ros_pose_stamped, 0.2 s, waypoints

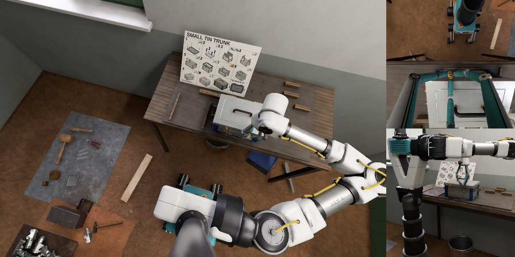R 422 -169 160, -1 1 -100, 50 87 1, 18, tips 0 -15 199, 13 8 199, -14 8 199. Base. Camera 43 8 1049, 34 11 -93, 29 -96 0
pose: {position: {x: 0.4222, y: -0.1687, z: 0.1601}, orientation: {x: -0.258, y: -0.966, z: -0.005, w: 0.008}}
gripper: {position: 0.0183}
thumb: {thumb_x: 0.0000, thumb_y: -0.0155, thumb_z: 0.1992}
index: {index_x: 0.0132, index_y: 0.0075, index_z: 0.1989}
middle: {middle_x: -0.0139, middle_y: 0.0079, middle_z: 0.1991}
base: {forward: 0.0000, left: 0.0000, turn_left: 0.000}

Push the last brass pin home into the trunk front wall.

pose: {position: {x: 0.4187, y: -0.1687, z: 0.1600}, orientation: {x: -0.258, y: -0.966, z: -0.005, w: 0.008}}
gripper: {position: 0.0185}
thumb: {thumb_x: 0.0000, thumb_y: -0.0153, thumb_z: 0.1995}
index: {index_x: 0.0132, index_y: 0.0077, index_z: 0.1989}
middle: {middle_x: -0.0141, middle_y: 0.0082, middle_z: 0.1992}
base: {forward: 0.0001, left: 0.0000, turn_left: 0.000}
